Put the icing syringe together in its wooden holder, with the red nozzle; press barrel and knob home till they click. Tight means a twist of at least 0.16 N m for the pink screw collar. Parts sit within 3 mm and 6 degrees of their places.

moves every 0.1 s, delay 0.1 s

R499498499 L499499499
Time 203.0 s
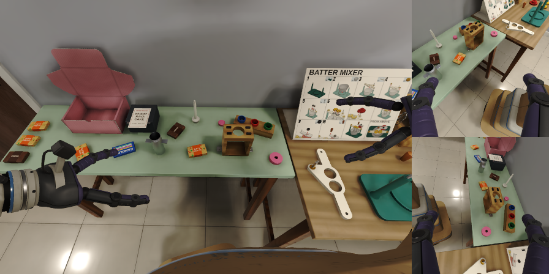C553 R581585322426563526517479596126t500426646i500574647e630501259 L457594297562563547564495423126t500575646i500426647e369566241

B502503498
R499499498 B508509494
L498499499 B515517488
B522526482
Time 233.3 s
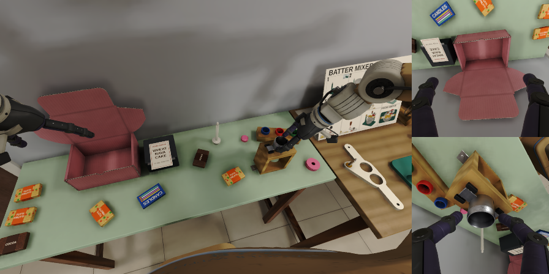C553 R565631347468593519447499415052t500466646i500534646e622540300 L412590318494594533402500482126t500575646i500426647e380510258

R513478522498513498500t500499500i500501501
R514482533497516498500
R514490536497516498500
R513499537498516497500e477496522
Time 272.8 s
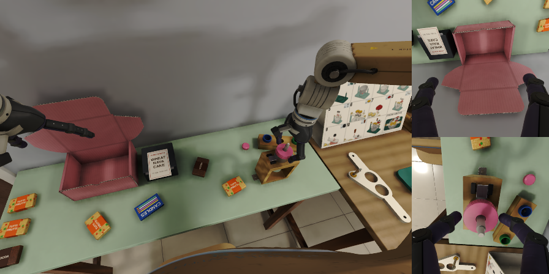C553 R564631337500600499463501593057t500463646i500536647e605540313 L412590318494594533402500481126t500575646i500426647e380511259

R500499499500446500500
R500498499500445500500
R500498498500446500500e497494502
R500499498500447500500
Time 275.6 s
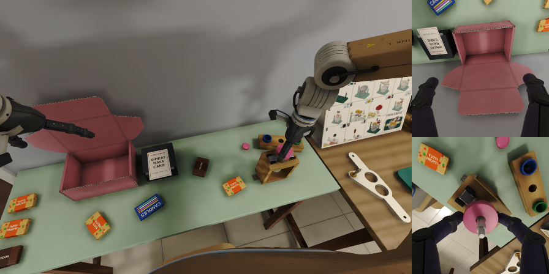C553 R564632337500600499558501582048t500468646i500533647e602531315 L412590318494594533402500481126t500575646i500426647e380511259

Rt500509498i500486497
Rt500515496i500477493
R500499499500504500500t500517495i500475492
R500499499500522500500t500518495i500475492
R500498499500542500500
R500498498501552500500
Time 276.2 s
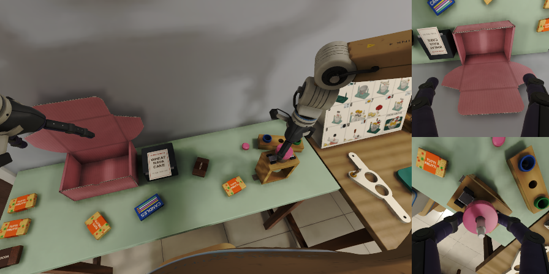C553 R564632337500600499569501572045t500469646i500531646e603531315 L412590318494594533402500481126t500575646i500426647e380511259

R500498499501555500500
R500498499500555500500e501504500
R500498499500554500500
R500498499500553500500
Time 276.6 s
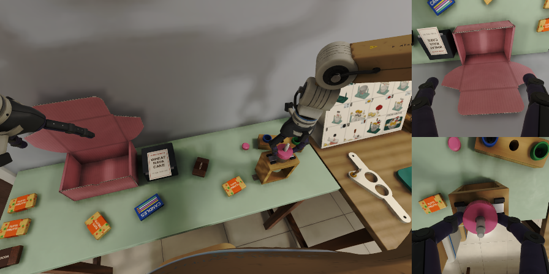C553 R564632337499600500600501500045t500469646i500530646e604534314 L412590318494594533402500481126t500575646i500426647e380511259

R500498499500553500500
R500498499500554500500
R500498499500554500500e500503501
R500498499501554500500
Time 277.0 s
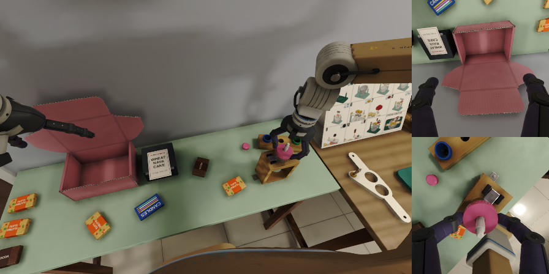C553 R564632337500600500569500428045t500469646i500531646e605537314 L412590318494594533402500481126t500575646i500426647e380511259

R500498499501553500500
R500498499500553500500
R500498499500554500500
R500498499501554500500e498502502
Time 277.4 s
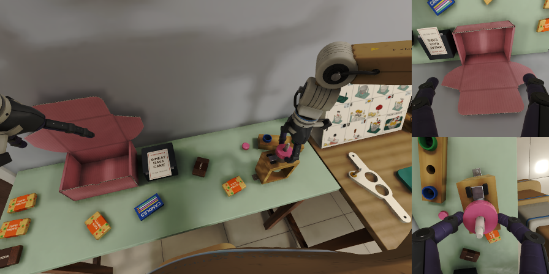C553 R564632337500600500494500400045t500469646i500531646e606539313 L412590318494594533402500481126t500575646i500426647e380511259

R500498499501553500500
R500497499500554500500
R500498499500554500500e497502502
R500498499500553499500e495495503
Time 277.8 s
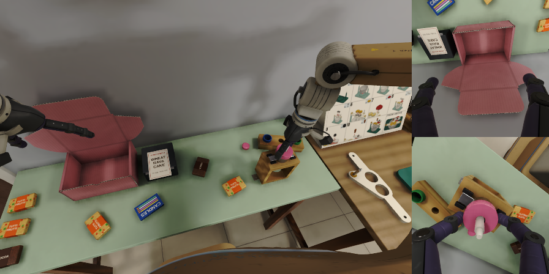C553 R564632337500600500422500437045t500469646i500531646e606540313 L412590318494594533402500481126t500575646i500426647e380511259

R500497498500554499500
R500497498501554500500
R500497499501554500500e498500502
R500498499500554500500e496496503
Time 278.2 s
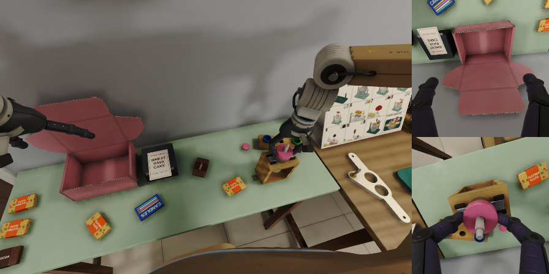C553 R564633337500600500401500513045t500469646i500531646e606541313 L412591318494594533402500481126t500575646i500426647e380511259

R500497498500553500500
R500497498500554500500
R500497499500554500500
R500497499500554500500
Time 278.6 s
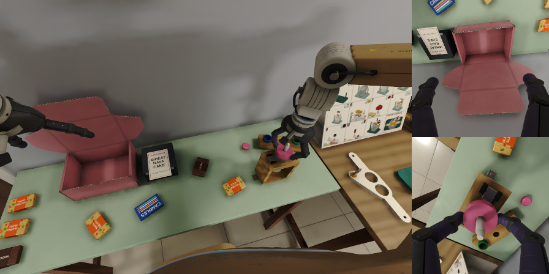C553 R564632337500600500441500581045t500469646i500531646e606541313 L412590318494594533402500481126t500575646i500426647e380511259

R500497499500550500500t500513497i500481495e498502501
R500497499500531500500t500505499i500493499
Rt500499500i500501500
Rt500497500i500503500
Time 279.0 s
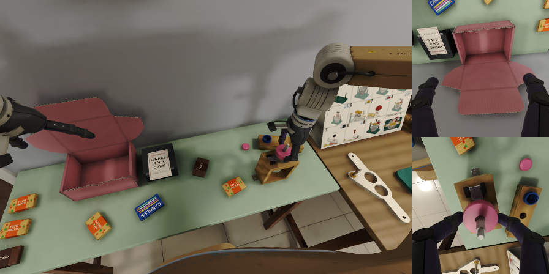C553 R564633337500600499505501600046t500468646i500531646e606543313 L412591318494594533402500481126t500575646i500426647e380511259

Rt500496500i500505500
hold
Rt500498500
hold
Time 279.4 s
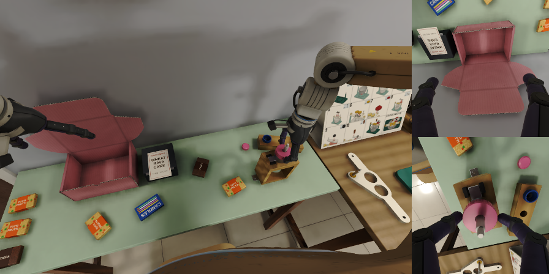C553 R564633337500600499506501600054t500464646i500535647e606542313 L412591318494594533402500481126t500575646i500426647e380511259

R499499498500497500500t500499500
R499499498500478500500
R500499498500458500500e496489503
R500498498500449500500
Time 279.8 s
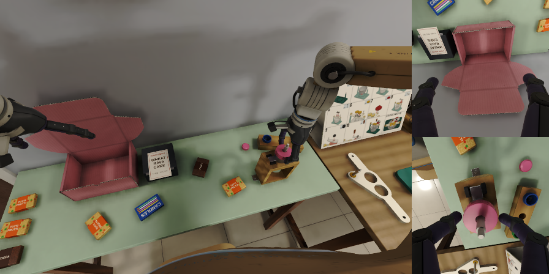C553 R564633337500600499492501600056t500463646i500536647e606542313 L412591318494594533402500481126t500575646i500426647e380511259

R500498499500447500500
R500498499500447500500
R500499499500447500500e496494503
R500499499500448500500
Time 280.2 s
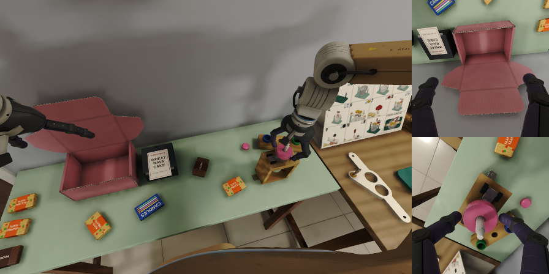C553 R564632337501600500424501565057t500463646i500536647e605538314 L412591318494594533402500481126t500575646i500426647e380511259

R500498499500448500500
R500498498500449500500
R500498498500449500500
R500498499500447500500
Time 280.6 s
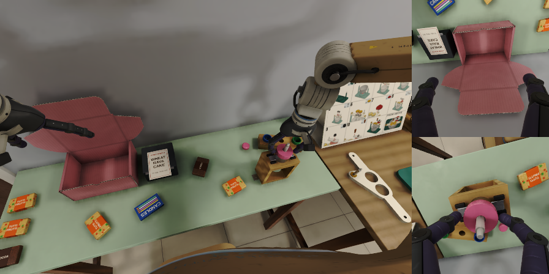C553 R564632337501600500400501491057t500463646i500536647e605536314 L412590318494594533402500481126t500575646i500426647e380511259

R499499499500448500500
R500499499500448500500
R500498499500447500500e497493502
R500498498500448500500
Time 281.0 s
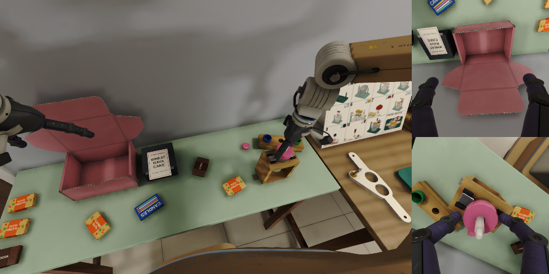C553 R564632337500600500437500422057t500463646i500536647e604535314 L412590318494594533402500481126t500575646i500426647e380511259

R500499498500448500500
R500499499500447500500
R500498499501448500500
R499498499501448501500e502503499
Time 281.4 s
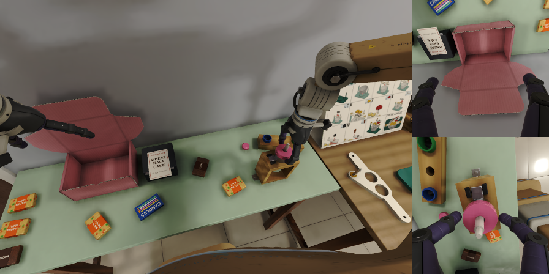C553 R564632337500600500512500401057t500463646i500536647e603533315 L412591318494594533402500481126t500575646i500426647e380511259

R500498499500448500500
R500499498500448500500
R500498499500448500500
R500499499500448500500
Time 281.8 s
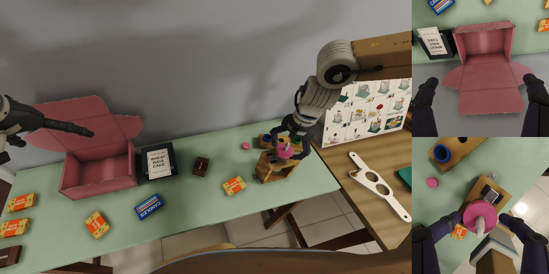C553 R564631337499600500580501439057t500463646i500536647e604532314 L412589318494594533402500481126t500575646i500426647e380510259

R500499498500448500500e499501501
R500498499500448500500
R500499499500452500500t500505500i500495500
R500500498500469500500
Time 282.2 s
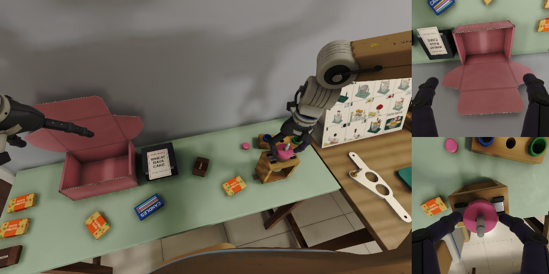C553 R564631337500600500599500514057t500463646i500536647e603531314 L412590318494594533402500481126t500575646i500426647e380510259

R500500498500490500500t500505500i500495500
R500499499t500501500i500495500
Rt500501500i500498500
Rt500507499i500490498
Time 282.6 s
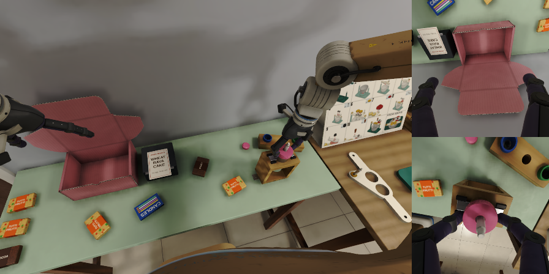C553 R564632337500600499591501541048t500467646i500532647e603531315 L412590318494594533402500481126t500575646i500426647e380510259

Rt500514497i500481495
R500499499500504500500t500518495i500475492
R500499499500521500500
R500498499501540500500t500518495i500475492
R500498499501548500500
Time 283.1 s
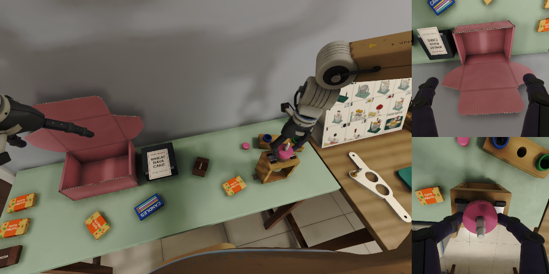C553 R564632337499600499598501519045t500469646i500530646e603532315 L412590318494594533402500481126t500575646i500426647e380510259

R500498499500550500500e498502501
R500498499500551500500
R500498499500550500500
R500498499500550500500
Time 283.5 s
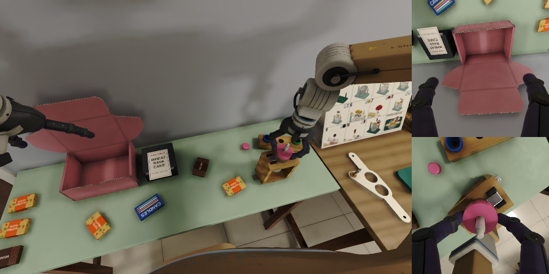C553 R564633337499600500584500446045t500469646i500530646e604534314 L412591318494594533402500481126t500575646i500426647e380511259

R500498499500551500500
R500498499500551500500
R500498499501550500500
R500498499501551500500
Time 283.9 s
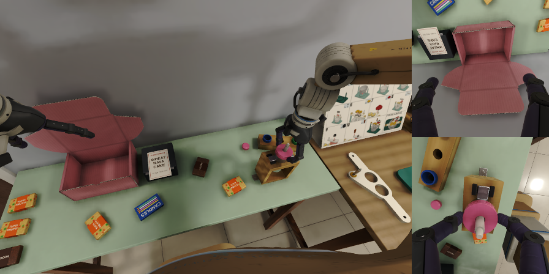C553 R564633337500600500522500403045t500469646i500530646e605537314 L412591318494594533402500481126t500575646i500426647e380511259

R500498499500549500500e498502502
R501498499500551500500
R501498499500550500500
R500498498500550500500
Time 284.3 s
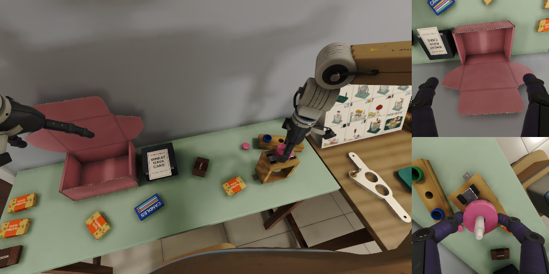C553 R564632337500600500449500414045t500469646i500530646e606538313 L412590318494594533402500481126t500575646i500426647e380511259

R500498498500550499500
R500498499500550499500e496501502
R500498498501550500500
R500498498501550500500e498499502
